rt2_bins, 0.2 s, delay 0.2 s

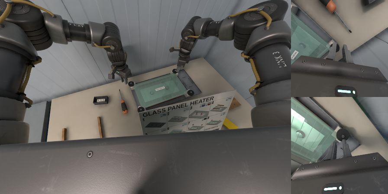R 640 -283 924, 0 0 -100, 94 -34 0, 19. L 530 108 950, 0 0 -100, 64 77 0, 20. Base. Camera 117 -4 1453, 49 -3 -87, -6 -100 0

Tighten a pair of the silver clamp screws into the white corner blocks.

0 132 130 128 128 128 150 212 134 120 123 128 129 149 209 128 128 128
